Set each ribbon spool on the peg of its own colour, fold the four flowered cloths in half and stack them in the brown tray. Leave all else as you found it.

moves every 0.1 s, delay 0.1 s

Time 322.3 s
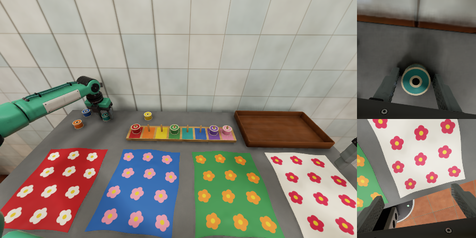C540 R613582302500600500598500480110e660542222 L402630414502598520599501489051e368569316 E511539

L500499499500500500496
hold
L500499499500500500496
hold
L500499499500500500496
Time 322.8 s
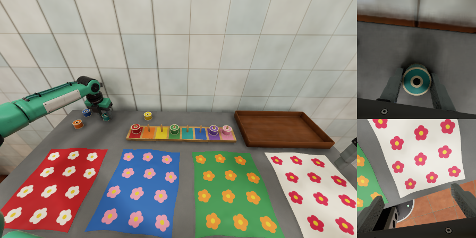C540 R613582302500600500598500480110e660542222 L402630414502598520599501489043e368569316 E511539

hold
L500498499501500500496
hold
L500499499500500500496
L500499499500500500505
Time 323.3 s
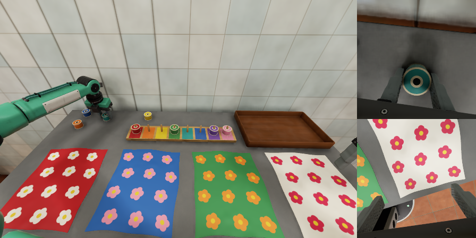C540 R613582302500600500598500480110e660542222 L402629414502598520599501489041e367569316 E511539

hold
L499497499
L499489498
L500477497e499490500
L504464495500501500500e499487500
